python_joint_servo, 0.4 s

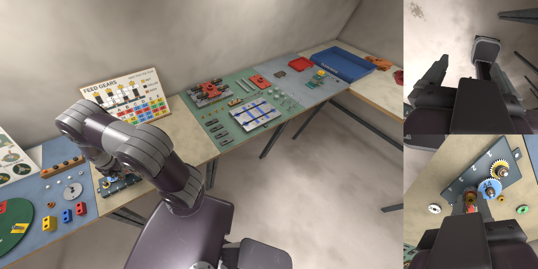R joints 6 26 48 82 0 25 -114, 434 -229 84, 0 0 -100, 95 31 0, 28. L joints 18 19 1 128 0 32 -18, 357 284 237, 0 0 -100, 0 -100 0, 94. Torso joints 820. Base. Head -72 54. Camera -35 -69 826, 18 -55 -81, -95 -30 0
right.servo_j([0.109, 0.446, 0.832, 1.430, 0.006, 0.437, -1.995])
right.gripper.move(0.028)
left.servo_j([0.311, 0.329, 0.012, 2.241, 0.001, 0.560, -0.312])
left.gripper.move(0.094)
torso.move(0.820)
base.move(0.000, 0.000, 0.000)
head.move(-1.263, 0.950)

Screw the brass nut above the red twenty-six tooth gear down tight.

right.servo_j([0.107, 0.443, 0.832, 1.439, 0.005, 0.424, -2.720])
right.gripper.move(0.000)
